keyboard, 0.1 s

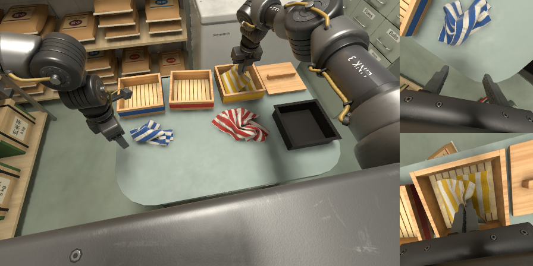R 182 576 638, -2 99 11, 98 0 18, 3. L -259 522 283, 0 100 0, 58 0 -82, 70. Camera 673, 0 87 49, 100 0 0

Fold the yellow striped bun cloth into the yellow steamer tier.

R> d4 f5 w1 x3
